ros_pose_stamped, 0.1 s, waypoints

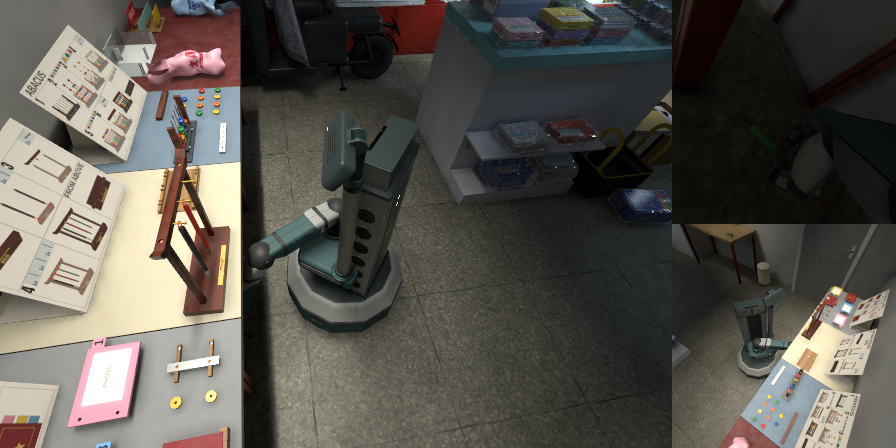R 306 569 61, 12 -3 -99, 26 97 0, 0, tips 18 34 106, 19 54 108, 7 45 65. Base. Camera -275 737 1576, 25 -55 -80, -89 -46 4
pose: {position: {x: 0.3065, y: 0.5694, z: 0.0606}, orientation: {x: 0.131, y: 0.990, z: -0.007, w: 0.060}}
gripper: {position: 0.0000}
thumb: {thumb_x: 0.0178, thumb_y: 0.0345, thumb_z: 0.1063}
index: {index_x: 0.0194, index_y: 0.0537, index_z: 0.1079}
middle: {middle_x: 0.0065, middle_y: 0.0445, middle_z: 0.0648}
base: {forward: 0.0000, left: 0.0000, turn_left: 0.000}

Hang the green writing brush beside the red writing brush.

pose: {position: {x: 0.2637, y: 0.5184, z: 0.0683}, orientation: {x: 0.131, y: 0.989, z: -0.007, w: 0.064}}
thumb: {thumb_x: 0.0173, thumb_y: 0.0368, thumb_z: 0.1053}
index: {index_x: 0.0199, index_y: 0.0507, index_z: 0.1065}
middle: {middle_x: 0.0065, middle_y: 0.0446, middle_z: 0.0648}
base: {forward: -0.0001, left: 0.0000, turn_left: 0.000}
